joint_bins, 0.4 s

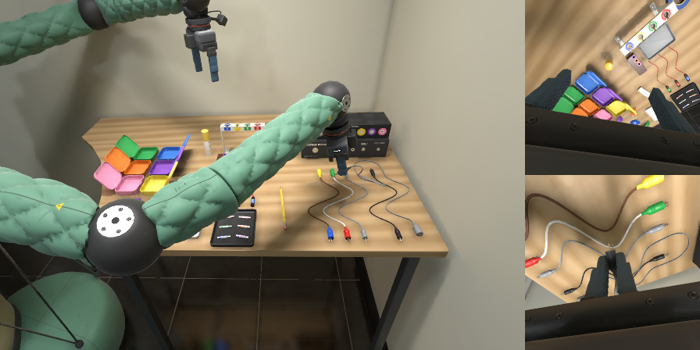R joints 72 49 -61 66 65 -86 57, 992 -567 93, 25 -8 -97, 68 73 11, 13. L joints 100 12 -86 81 99 -97 70, 813 -140 285, 0 0 -100, 0 -100 0, 110. Torso joints 567. Camera 473 -1019 573, 41 69 -60, 84 -54 -5

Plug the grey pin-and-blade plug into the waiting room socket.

114 129 141 145 124 148 224 8 128 128 128 128 128 128 128 255 127
